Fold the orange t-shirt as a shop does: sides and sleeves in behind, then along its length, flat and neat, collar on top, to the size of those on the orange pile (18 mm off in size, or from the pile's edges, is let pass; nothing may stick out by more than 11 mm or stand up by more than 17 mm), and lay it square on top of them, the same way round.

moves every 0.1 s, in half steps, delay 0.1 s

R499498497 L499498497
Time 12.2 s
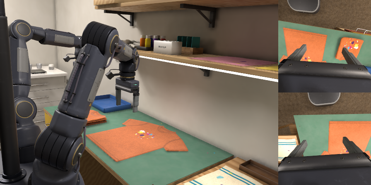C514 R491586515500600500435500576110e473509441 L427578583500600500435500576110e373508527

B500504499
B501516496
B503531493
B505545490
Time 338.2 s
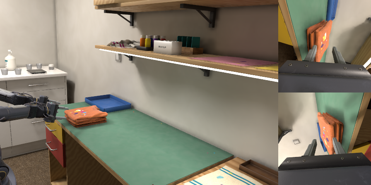C514 R396628615563530572475595482049e343594498 L375628642587530539524405518048e248594628

R503466495487502515500 L495464504488498516500
R504466497487502515500 L497464505488496516500
R505466498487504515505 L499466506488496516504
R508468498487504515500 L501468510490496517500
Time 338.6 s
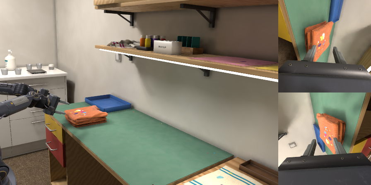C514 R396620614560543568464590474052e344594498 L374620644582543537535410527052e248594628

R510468499487504515500 L503468511490496517503
R513466501488504514500 L505468512488496516500
R514466503488504514504 L506466515488496516500
R519468504487504515500 L509466517488496516500
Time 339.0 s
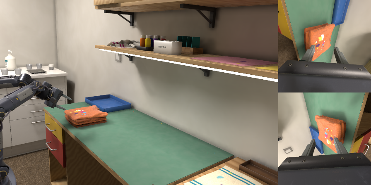C514 R398613614556556561454582467057e348594504 L375613646575556535545418535059e254594630

R520468505487506515503 L511468518488496516505
R522470506489506515500 L512470520489496515500
R523468508489504515500 L513468521491496516500
R526470507487504515500 L516470520490496517500
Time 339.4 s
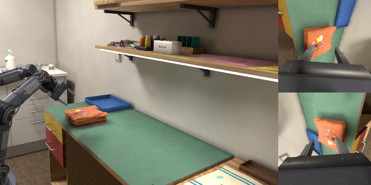C514 R403607616551568553443573461064e354593513 L377606650566568532554428543064e265593634

R527472508487504515504 L518472521488496516504
R529472509488504514500 L519472524489496515500
R529474509489504512500 L519474524492496514500
R527478508491504511500 L517478523493496512500
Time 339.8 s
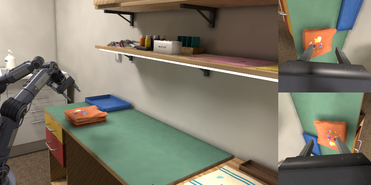C514 R410600618542579544434560456068e363596532 L382600656555579527562440550068e286596636

R524482507492504509500 L514482519492496509500
R516486504494502506500 L508486514496496507500
R509490505496502503500 L505490507497498505500
hold
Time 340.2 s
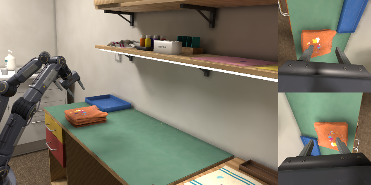C514 R414597620538584539429554454068e365599543 L385597660549584525565446554068e297599635

R498498499500500500500 L499498502
hold
hold
B501500500
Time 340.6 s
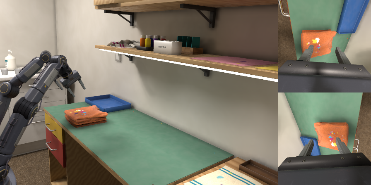C514 R415597620538584538429553454068e365599546 L385596660548585524565448555068e300600634

B510500500
B525500500
L503502502 B539500501
B546500501
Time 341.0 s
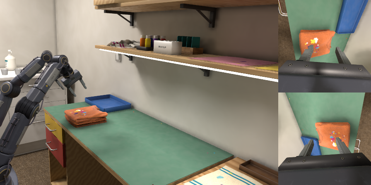C514 R418596622538584539429553454068e369599549 L388596662548584524565447555068e304600637

B543500501
B533500500
B517500500
hold
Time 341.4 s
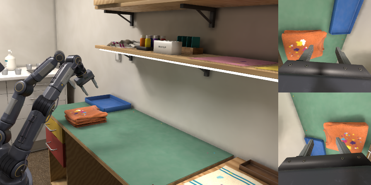C514 R433597634537584538429553454068e383599559 L403597674547585524565448555068e318600647

hold
hold
R503502502
hold
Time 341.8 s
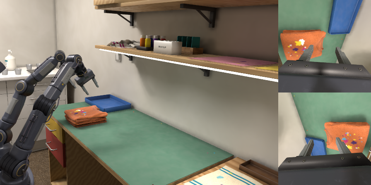C514 R433596634538584539429553454068e384599560 L403596674548584524565447555068e319600648

hold
hold
R501502498 L499502502
R505504498500500500495 L502504505500500500495
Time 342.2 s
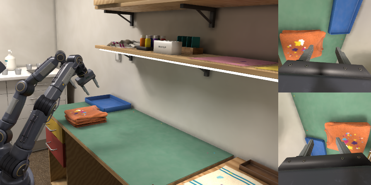C514 R433597634538584538429553454068e384599560 L404597674548584524565447555068e319600648

R512508500499500502500 L504508509499500502500
R515514502 L505514512
R520520502499500502500 L506520517499500502500
R521522500498500503500 L507522520499500502500
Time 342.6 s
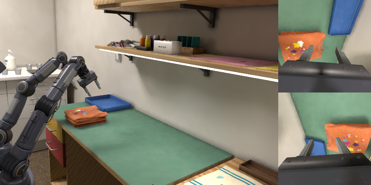C514 R436599634537585538428552454063e385600560 L405599677547585524565448555066e320600649

R522526501498500503495 L512526520498502503495
R524528502498500503500 L510528519496502503500
R522528501498500503495 L509530521496500503495
R522530501 L507530520498500503500
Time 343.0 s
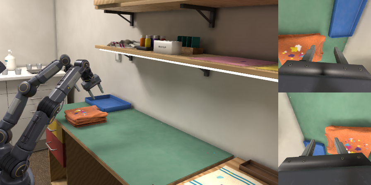C514 R442605635534586537427549453053e388602560 L407605681545587522567451556053e321602652

R521532503497500501495 L509532517498500503495
R520532502496498503500 L510532515
R517534503498498503495 L509534517499500502495
R517534503498500503500 L508532514498502503500
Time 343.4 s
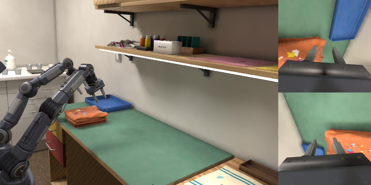C514 R446612636532588535426547451043e391603560 L410613685543588521568453557043e321604655

R514534503498500503495 L508534511498502503495
R512534507498500503500 L509534509496500503500
R509534505499500502495 L509536509499500502495
R509536505499500502500 L509536508499500502500
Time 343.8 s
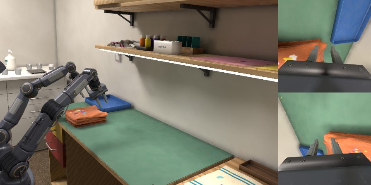C514 R450620637530589534425544451033e394605559 L412620688541589519569456557033e321605657

R509538505499500502495 L509538505499500502495
R508538507 L508540507
R507540504500500500495 L506540506500500500495
R505540503 L504540505
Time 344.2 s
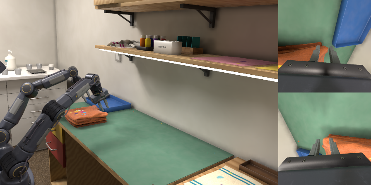C514 R452629638529590533425543450023e396606558 L414629690540590518570457557023e321606660

R505540503501500498495 L505540503501500498495
R504538505 L505538503
R505534503500500500495 L503534502500500500495
R503528502 L503526502
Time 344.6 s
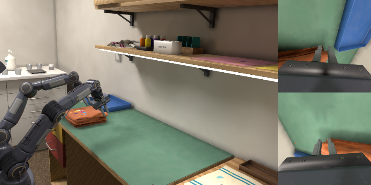C514 R453637639530589534425544450013e397606555 L415638691541589519570456557013e318606662

R502520501500500500496 L502520501500500500496
R500512500 L500512500
R498504499500500500497 L498504499500500500497
hold
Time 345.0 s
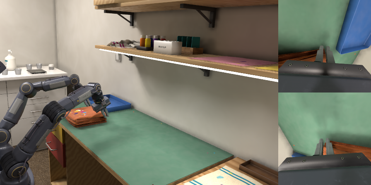C514 R454642640530589534425544450001e397606554 L416642691541589518570457557001e318606662

R498498499
hold
L499498497
hold
R497500501 L500498496
R495500504 L501498494
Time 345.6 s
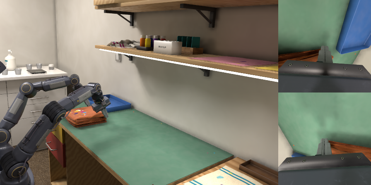C514 R454642640530589534425543450000e397606554 L416642691541590518570457557000e318606662

R492498507 L505498491
R492498507 L505498491
R492498507 L503498490
R493498508 L503498490
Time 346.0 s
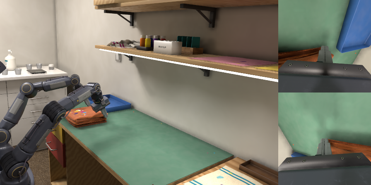C514 R452642641530589533425543450000e397606555 L417642689541590518570457557000e319606662

R492498507 L505498491
R493498505 L504498493
R493498505 L502500492
R495498504 L502500492
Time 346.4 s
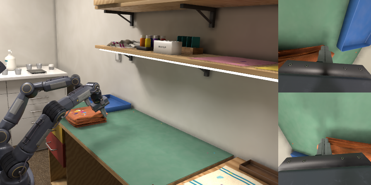C514 R451642643530589533425543450000e397606556 L418641688541589518570457557000e319606661

R495498504 L502498492
R495498502 L501498494
R493498501 L498500495501502498500
R492498498 L497500494
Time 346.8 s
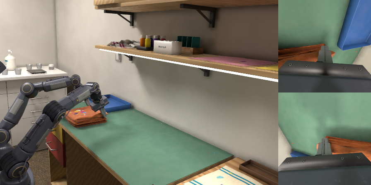C514 R450642644530589533425543450000e397606556 L419642686541589518570456557000e320606661

R490498497 L495498493
R489500496 L494496490
R490500497 L491498491
R493498496 L492498493
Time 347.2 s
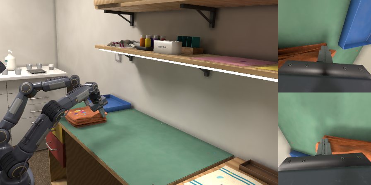C514 R449642643530589533425544450000e396605555 L418642685541589518570456556000e318605660

R495498497
hold
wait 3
R499498497 L497498501
R501498494 L495498502
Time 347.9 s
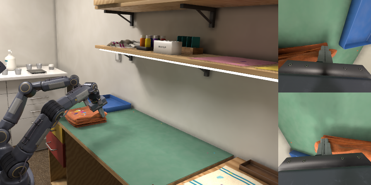C514 R448642643530589533425543450000e396605555 L417642684541589518570456556000e317605660

R503498490 L492498507
R507496488 L490496510499498502500
R509494484 L487494511
R507492483500500500506 L487494511500500500506
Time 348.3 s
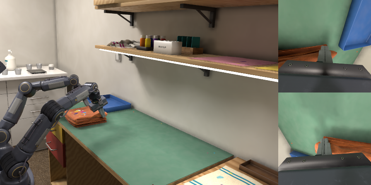C514 R450641640530589534425543450000e396605553 L416641687540590518570457557000e316605661

R502490488 L489490508
R500488491501500498510 L491488504500500500510
R498482492 L491482500
R494474494500500500506 L493476496500500500515
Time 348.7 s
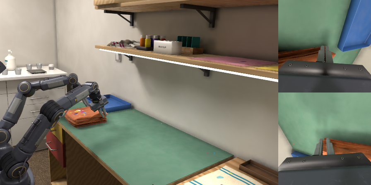C514 R450639638530589534425544451010e395604552 L414639688541590518570457557010e315604661

R490466494 L492466493
R490464494500500500507 L491464492500500500507
R489458491 L489458491
R489458491500500500507 L489458491500500500507
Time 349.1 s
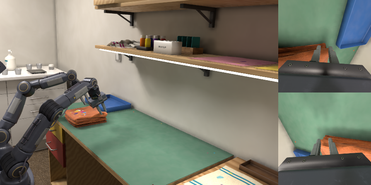C514 R448631637530589534425544451023e394603552 L412631687541590518570457557024e315604659

R487460490 L489458491
R487462490500500500512 L487460490500500500512
R487462490 L487464490
R484464491499502497512 L488464489501500498512
